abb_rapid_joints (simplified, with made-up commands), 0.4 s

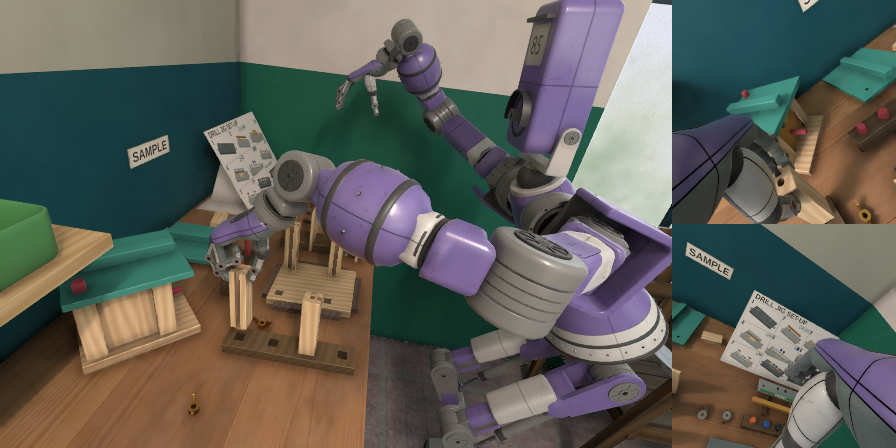R joints 152 54 -69 90 -103 109 -135, 527 -303 366, 0 0 -100, 97 -26 0, 96, tips 15 -12 123, 21 106 124, 4 106 125, -13 107 122. L joints 142 52 -99 82 83 -63 30, 657 284 159, 0 0 -100, -100 6 0, 23, tips 15 -28 124, 24 -67 125, 5 -67 125, -10 -42 56. Torso joints 309. Base. Camera 472 753 516, 6 -89 -45, -99 -12 11
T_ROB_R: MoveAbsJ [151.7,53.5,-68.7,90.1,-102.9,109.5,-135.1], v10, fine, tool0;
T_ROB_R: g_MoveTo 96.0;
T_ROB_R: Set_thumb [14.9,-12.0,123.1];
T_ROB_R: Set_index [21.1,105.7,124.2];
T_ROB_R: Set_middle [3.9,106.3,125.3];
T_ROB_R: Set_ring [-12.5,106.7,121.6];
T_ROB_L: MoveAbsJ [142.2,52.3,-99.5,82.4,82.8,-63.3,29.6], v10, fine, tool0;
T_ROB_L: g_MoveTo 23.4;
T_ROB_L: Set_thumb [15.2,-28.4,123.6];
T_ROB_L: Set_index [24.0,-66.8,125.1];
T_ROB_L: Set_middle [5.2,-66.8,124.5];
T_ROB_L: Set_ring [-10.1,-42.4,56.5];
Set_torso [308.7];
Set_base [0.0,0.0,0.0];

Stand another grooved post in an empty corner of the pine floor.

T_ROB_L: MoveAbsJ [140.5,52.2,-96.0,83.2,91.9,-61.6,12.6], v100, fine, tool0;
T_ROB_L: g_MoveTo 8.7;
T_ROB_L: Set_thumb [19.4,-65.4,106.5];
T_ROB_L: Set_index [21.3,-46.2,117.9];
T_ROB_L: Set_middle [5.0,-48.1,116.4];
T_ROB_L: Set_ring [-10.1,-42.6,56.3];
Set_base [0.0,0.1,0.0];
